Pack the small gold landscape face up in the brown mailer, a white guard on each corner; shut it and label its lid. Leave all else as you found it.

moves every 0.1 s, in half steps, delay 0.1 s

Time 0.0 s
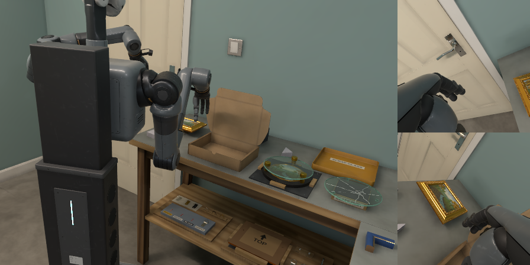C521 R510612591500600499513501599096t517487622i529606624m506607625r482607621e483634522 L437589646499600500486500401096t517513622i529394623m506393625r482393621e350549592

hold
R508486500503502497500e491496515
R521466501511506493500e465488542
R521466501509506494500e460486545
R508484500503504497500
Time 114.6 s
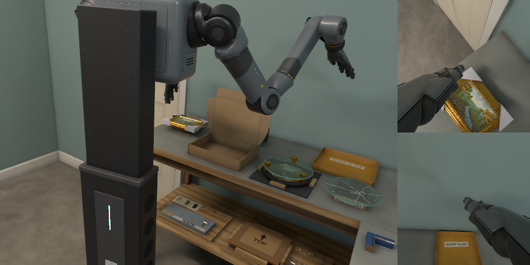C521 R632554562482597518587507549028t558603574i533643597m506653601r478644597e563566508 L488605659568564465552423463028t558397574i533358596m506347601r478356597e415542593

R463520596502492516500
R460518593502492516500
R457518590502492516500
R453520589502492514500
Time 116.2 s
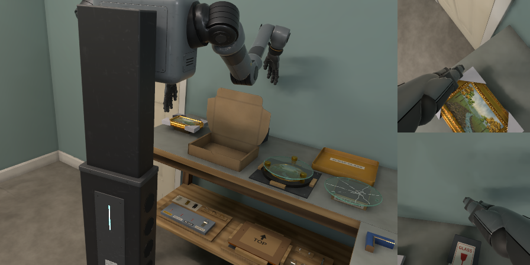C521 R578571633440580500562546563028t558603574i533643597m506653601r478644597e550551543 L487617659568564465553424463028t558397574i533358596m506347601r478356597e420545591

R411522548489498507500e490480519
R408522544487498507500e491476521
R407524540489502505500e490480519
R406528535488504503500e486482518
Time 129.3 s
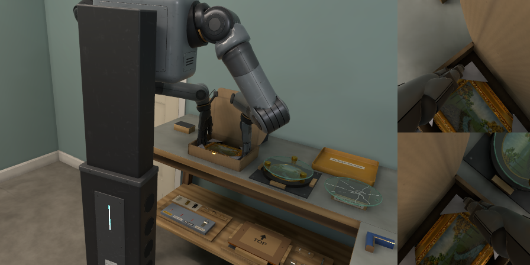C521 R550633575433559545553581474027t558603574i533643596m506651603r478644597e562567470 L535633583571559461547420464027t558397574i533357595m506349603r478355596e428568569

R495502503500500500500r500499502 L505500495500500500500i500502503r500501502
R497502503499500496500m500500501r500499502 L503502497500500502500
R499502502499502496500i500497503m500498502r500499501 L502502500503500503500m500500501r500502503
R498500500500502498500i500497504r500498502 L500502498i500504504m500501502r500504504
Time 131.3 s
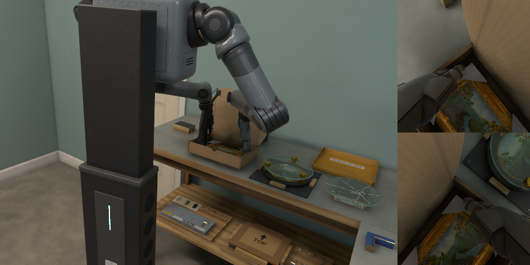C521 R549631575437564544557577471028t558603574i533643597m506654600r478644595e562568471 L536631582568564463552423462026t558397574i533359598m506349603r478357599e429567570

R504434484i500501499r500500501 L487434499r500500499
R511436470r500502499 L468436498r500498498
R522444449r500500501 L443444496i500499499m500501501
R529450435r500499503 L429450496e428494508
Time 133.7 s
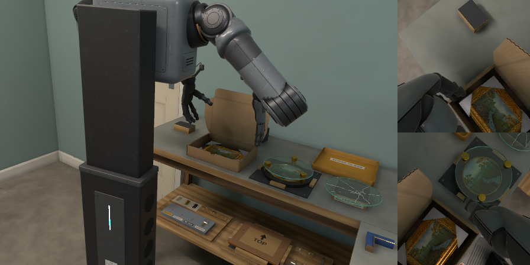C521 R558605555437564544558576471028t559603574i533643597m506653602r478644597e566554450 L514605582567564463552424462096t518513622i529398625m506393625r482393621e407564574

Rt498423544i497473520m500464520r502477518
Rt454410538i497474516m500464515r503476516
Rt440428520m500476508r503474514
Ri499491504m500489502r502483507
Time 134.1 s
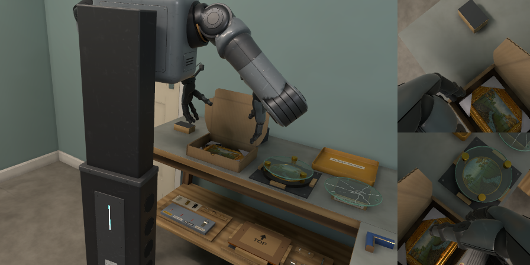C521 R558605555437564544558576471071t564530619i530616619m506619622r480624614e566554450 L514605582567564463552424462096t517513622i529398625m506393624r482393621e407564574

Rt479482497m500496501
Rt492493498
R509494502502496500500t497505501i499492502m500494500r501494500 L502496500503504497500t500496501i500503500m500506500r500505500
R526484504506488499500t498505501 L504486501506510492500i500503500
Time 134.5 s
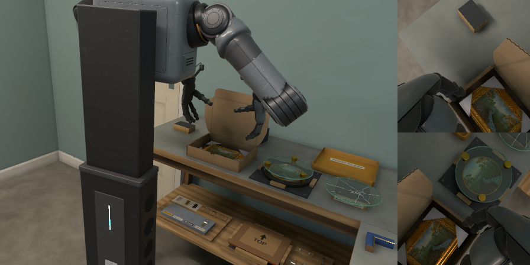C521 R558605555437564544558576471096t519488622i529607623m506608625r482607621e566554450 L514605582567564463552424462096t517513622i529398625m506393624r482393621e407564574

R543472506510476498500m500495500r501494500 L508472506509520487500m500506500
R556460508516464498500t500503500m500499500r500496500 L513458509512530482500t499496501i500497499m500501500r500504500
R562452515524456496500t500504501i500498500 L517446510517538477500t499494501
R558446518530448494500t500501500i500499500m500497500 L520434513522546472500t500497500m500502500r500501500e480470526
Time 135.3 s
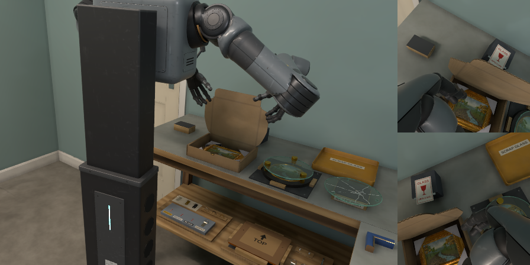C521 R577588559422559522562571532087t517495624i528598625m506599624r483599621e574547453 L520584586562556445499431428086t517504624i528403626m506401624r483401621e400556581

R514462521541452481500 L507450529539546476500i500498499
R509468520542454479500 L504458532544542478500i500496498
R505472519543454475500 L503464534548542479500
R501476520543456473500 L503472534549540481500
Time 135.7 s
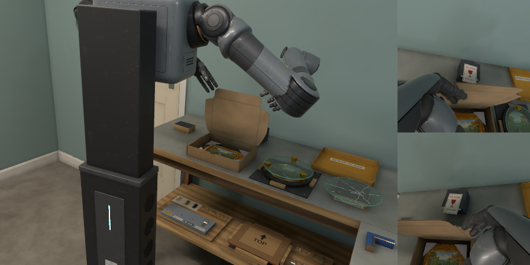C521 R580580564425565512552546572088t517495623i528599625m506599624r483599621e574549455 L521573592552563443461458418086t517505624i528405627m506401624r483401621e397549584

R497482521544458470500 L501482537549538483500
R495488522543462468500 L503490536552536485500e488474511
R491492523543464466500 L505496536554536486500
R490496525544466462500 L507504535557534488500
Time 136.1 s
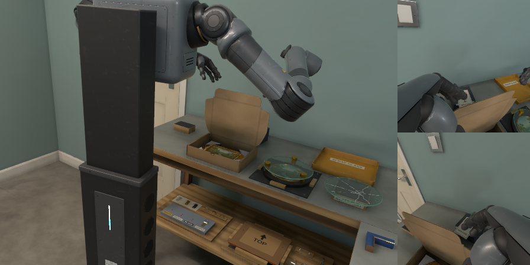C521 R581576569437577513531509595088t517495623i528599625m506599624r483599621e572553457 L522569600546576455434495425086t517505624i528405627m506401624r483401621e394544587

R486502526543470460500 L510510530555532490500
R485506529543472458500 L513516528557530489500
R481510530542472456500 L520522520557530489500
R479514530540474457500 L525530510557528489500
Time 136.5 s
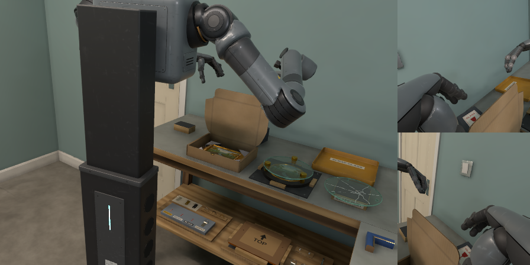C521 R579576575457586527504472596088t517495623i528599625m506599625r483599621e567558458 L524572608545587479419530450086t517505624i528405627m506401624r483401621e394541588

R481516530537478458500 L529532501553526489500
R484516525530484463500 L529534493543522491500
R486512518522488472500 L525526492531514494500
R491510513516492481500 L516518492521510495500
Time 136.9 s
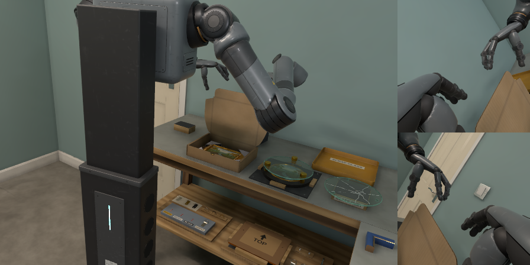C521 R575579582478586546476450583088t517495623i528599625m506599625r483599621e563563459 L530578610550587503415549483086t517505624i528405627m506401624r483401621e398545588

R494504508508496490500 L509508496512506497500
L504504499504502499500
hold
hold
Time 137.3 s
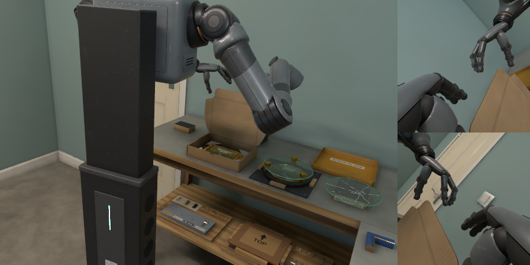C521 R574581584485585551468447578088t517495623i528599625m506599625r483599621e561564460 L533581609552585510415553493086t517505624i528405627m506401624r483401621e400548587

hold
R500516500498492500500 L500516498500506502500
R499534502498484499500 L501534498500514502500
R499542504495480497500 L502540500499520504500
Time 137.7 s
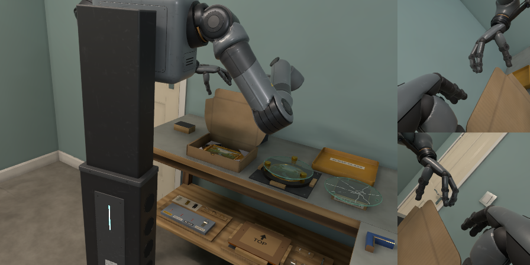C521 R574583584483585550465447578088t517495623i528599625m506599625r483599621e562564460 L533583608552585508415552496086t517505624i528405627m506401624r483401621e400546587

R499542504493478498500 L504538501499522504500
R499528504496474499500 L506522499500526502500
R499512502500470500500 L503508497500530500500
R496506501502468500500 L500502502500530500500
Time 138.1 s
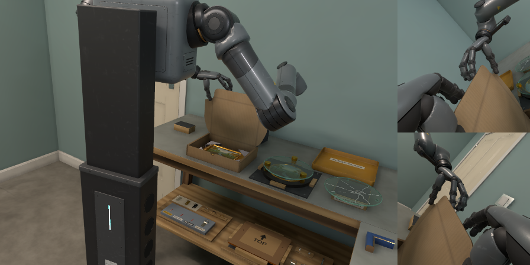C521 R573590585475587543450450571088t517495623i528599625m506599625r483599621e566564466 L534590608551586499415551512086t517505624i528405627m506401624r483401621e407530597

R496506499502468501500 L500504500501530498500
R497506495503470503500 L497508495501530496500i500496498
R496508493505472503500 L494510493500530494500i501495497
R497508495507476502500 L494510493500524494500t497499500
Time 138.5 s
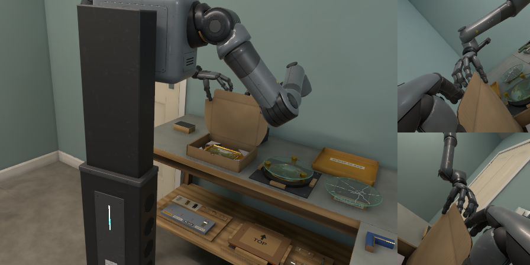C521 R572591584464585539436448556089t518494623i528600625m506599625r483599621e569563474 L533591607552584488421553530087t519506624i528404626m506401624r483401621e421512601

R499506496505484503500 L497510495501516496500i501496497
R500504498502490501500t496501500i500498500 Lt495500500i500497497
Rt495501500 Lt494500500i500499498
Rt494501500
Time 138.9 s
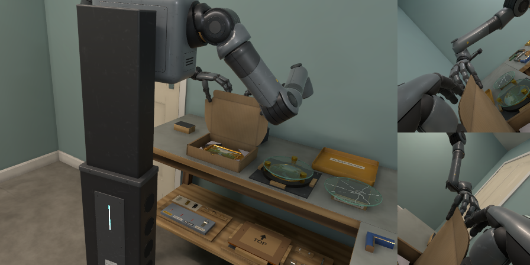C521 R571592583460584537432445549089t521494623i528600624m506599625r483599621e570563478 L532592606552583483425555536088t520505624i529400623m506401624r483401621e425511601

Rt493501500 Lt493501499i500499499
Rt492501500i500497501 Lt493501499i500499500
R500506498503492497500t492502500 L501506498502508500500t493501499i500500501
R497510497502486493500t491502500 L501508496504514501500t493502499i500501501
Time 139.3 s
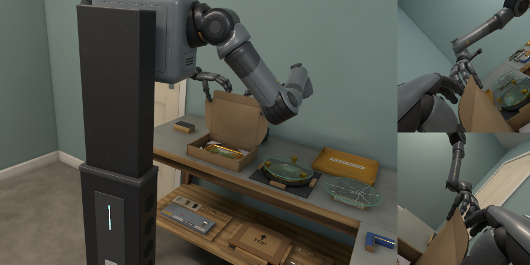C521 R571592583460584537432446549089t520494624i528600624m506599625r483599621e570563478 L532592606552584483425555537088t518505624i529400622m506401624r483401621e425511601

R495514497501482489500 L502512493512518505500i500501501
R493520498500478485500t492501500 L504518491517520508500i500502501
R492524500501482479500t492501499i500496501 L506522492519516512500i500503501
R490524502499490473500t493500499 L509522494520508513500i500502501
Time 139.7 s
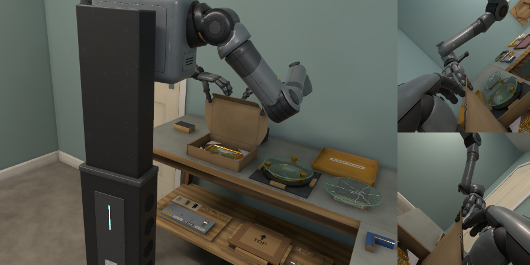C521 R570594582463587533423452541088t516495624i528600624m506599625r483599621e572562480 L532594604546587485428547550088t515505624i528401623m506401624r483401621e430509601

R490520502498496476500 L507518494518502512500i500502501
R493516504499498482500t496499499 L505512495514498507500t499501499i500502501
R495512503t497499499 Li500502501
Rt498499499 L502504501502500501500t501500500i500501501
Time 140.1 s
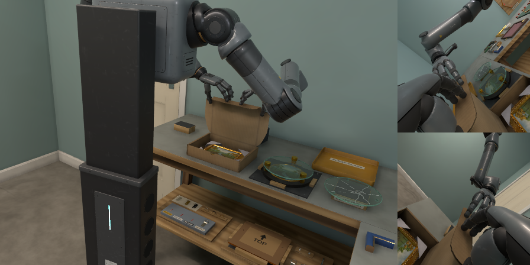C521 R569596582475592532416464540086t514495624i528597625m506599625r483599621e573561479 L532597603540591495425536556087t513506623i528404625m506401624r483401621e433506600

Rt499499499 Lt502500500i500499501
R499508504500500498500t499499500i500501500 L502504501i500498500
Rt500499500 Lt502499500i500497500
Lt502499500
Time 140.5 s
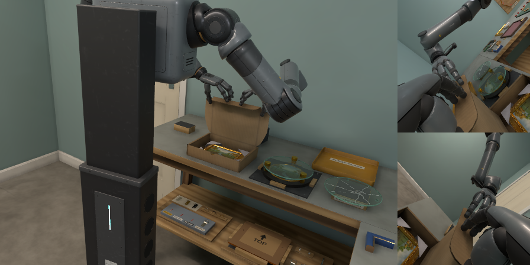C521 R569597582476592532416464540087t514495623i528597625m506599625r483599621e573561478 L533597604540592495425535556088t515506623i528402625m506401624r483401621e433506600

Rt500499500i500502500 Lt502499501i500498500
Rt500499500
R499504502t500499500i500502499 L499500502i500501499
R502492501500500506500t501499500i500502499 L497488503493500498500i500502500
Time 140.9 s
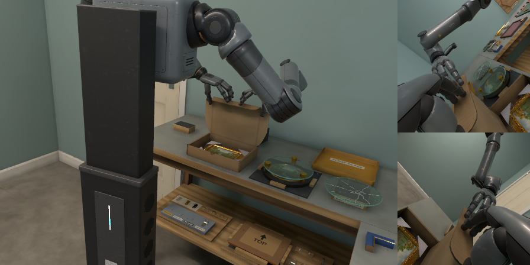C521 R569597582476592532415464539088t515494623i528598625m506599624r483599621e573561479 L533597603540592495425535556088t517505624i528400625m506401624r483401621e433506600

R506478499502500514500i500501499 L493474506487502491500i500500499
R509464496504500522500 L487460507482502486500
R510454489505498526500e501500504 L483454504479502483500i500501500e478494504
R501464479504494509500t500501500e505492488 L480462493493506489500e478482502
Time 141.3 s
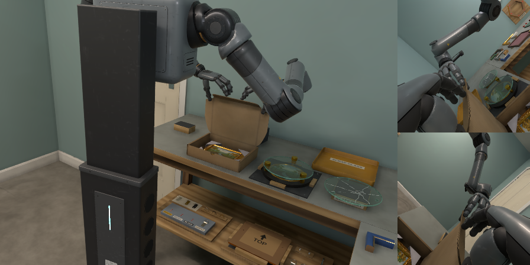C521 R570591581464587533421452538089t516493623i528599624m506599624r483599621e573561479 L531590604546587485429547552088t517505624i528400624m506401624r483401621e430506601

R492480469507492486500 L476478479514510498500e471468501
R488488462510490473500 L474490470528510503500e473464501
R486492460511488470500 L475494467533510506500
R484496463510490468500 L476496469533510508500
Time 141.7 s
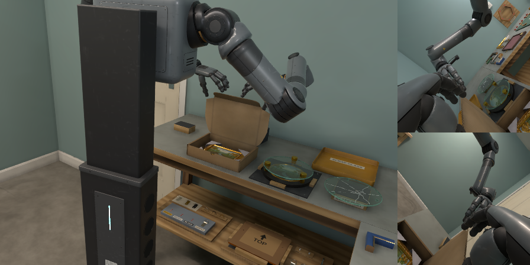C521 R569586575471588536414459530088t517495624i528599624m506599624r483599621e573559473 L526586600547588492433541562087t517505624i528401625m506401624r483401621e424500601

R485498465510490468500 L474498472533510508500
R487500466510490468500 L474502472533510506500
R490504468510490466500 L477504473533510506500
R495514474508490467500 L479514483533510508500
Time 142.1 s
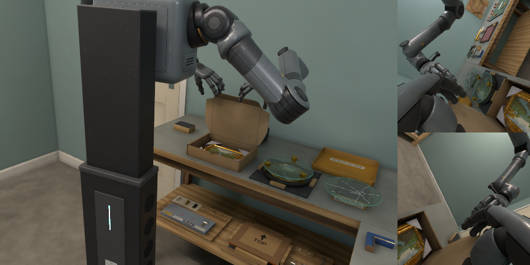C521 R567586567490590542404480520088t517495624i528599624m506599624r483599621e572556463 L520586594542590511437520575087t517505624i528401625m506401624r483401621e419493600

R501530481506490467500 L482530494532508512500
R510544489504492468500 L486542503532508512500
R515550494504494466500 L490550511532508512500
R516552498504492466500 L491554513531506515500
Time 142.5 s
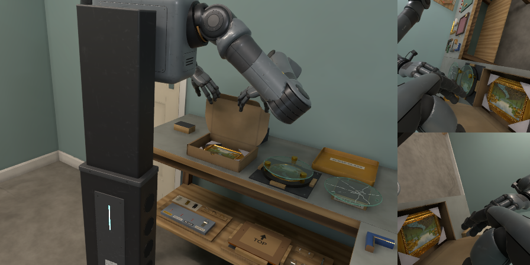C521 R568593563509588546401504513088t517495624i528599624m506599624r483599621e571554456 L516593594537588531441496581087t517505624i528401625m506401624r483401621e419490600

R516550498504490466500 L491552515530508513500
R523542509505484470500 L496542526527516510500
R530532521504478476500 L504534538523522509500
R538522536504472483500 L513522550518528506500
